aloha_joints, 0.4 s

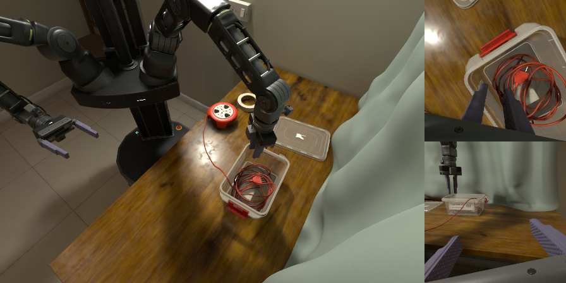R joints 28 33 -14 141 87 75 -19, 410 -127 158, 57 81 -12, 81 -54 23, 110. L joints 0 38 -41 79 6 62 59, 515 475 138, -4 0 -100, 100 7 -4, 26. Torso joints 537. Camera 895 267 742, -59 9 -80, 15 99 0
[0.004, 0.663, -0.715, 1.372, 0.113, 1.074, 1.029, 0.24, 0.482, 0.581, -0.252, 2.462, 1.515, 1.313, -0.339, 1.00, 0.537]

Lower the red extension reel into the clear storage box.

[-0.302, 0.316, -0.890, 1.795, -0.084, 0.917, 1.284, 0.33, 0.482, 0.580, -0.252, 2.463, 1.515, 1.313, -0.339, 1.00, 0.537]
